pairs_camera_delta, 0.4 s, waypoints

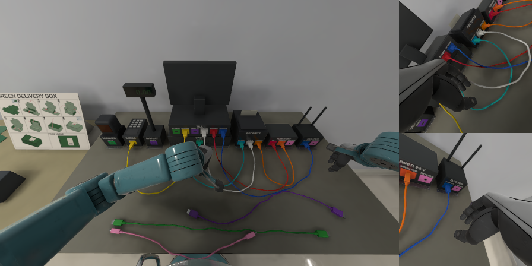R 495 119 493, 3 72 69, 67 -53 52, 26, tips 15 26 124, 22 67 126, 4 67 125. L 12 128 485, -4 69 72, -36 66 -65, 26, tips 15 -27 124, 21 -68 125, 4 -67 125. Base. Head 0 46. Camera 521, 0 -70 -72

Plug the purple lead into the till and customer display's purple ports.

R: position x=+0 y=+0 z=+0 rotation rx=+0.0 ry=-0.1 rz=-0.1 grip=+1 thumb thumb_x=+1 thumb_y=+0 thumb_z=+0 index index_x=+0 index_y=+0 index_z=+0 middle middle_x=+0 middle_y=+0 middle_z=+0 | L: position x=+0 y=+0 z=+0 grip=+1 thumb thumb_x=+0 thumb_y=+0 thumb_z=+0 index index_x=+0 index_y=-1 index_z=+0 middle middle_x=+0 middle_y=-1 middle_z=+0 | base forward=-36 left=+8 turn_left=-0.1 | head pan=+0.1 tilt=+0.0
